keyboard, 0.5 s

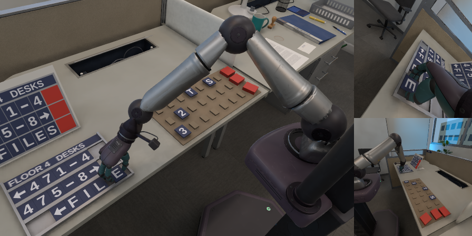R -125 774 470, 0 100 0, -73 0 -69, 41, tips 15 19 125, 24 74 126, 6 74 126, -10 43 56, -22 42 51. Base. Camera 794, 7 72 69, 99 -10 0

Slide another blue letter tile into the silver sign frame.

> a1 s1 z9 thumb 1 -6 -1 index -1 4 0 middle 1 5 0
